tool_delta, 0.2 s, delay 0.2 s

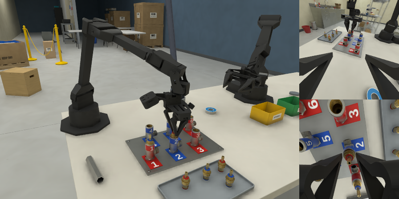R 84 352 595, 0 100 0, 26 0 -97, 28. L 349 281 826, -70 37 -60, -67 -6 74, 66. Camera 440, 0 37 93, 100 0 0

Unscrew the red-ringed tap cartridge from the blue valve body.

R500500500500500501483 L500500500500500500500
